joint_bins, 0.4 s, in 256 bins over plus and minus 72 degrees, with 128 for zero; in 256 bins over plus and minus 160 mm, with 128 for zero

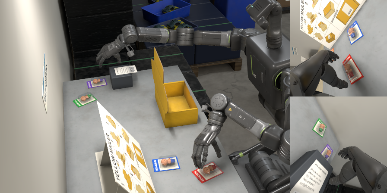R joints 97 29 -62 44 42 -69 -2, 762 -388 121, 4 -43 -90, 100 9 0, 86, tips 15 -4 124, 21 97 125, 4 97 125, -13 97 122, -27 96 106. L joints 92 64 -78 125 45 -107 61, 466 356 65, -13 42 -90, -95 -31 0, 86, tips 15 4 124, 21 -97 126, 4 -97 125, -13 -97 122, -27 -95 107. Torso joints 169. Base. Camera 842 1309 1085, -12 -81 -58, -98 18 -5

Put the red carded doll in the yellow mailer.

128 128 128 128 128 128 128 227 128 128 128 128 128 128 128 128 128 128 128 128 128 128 128 121 128 125 128 121 132 133 205 128 122 128 128 131 128 128 130 128 128 130 128 128 130 129 128 128 128 128
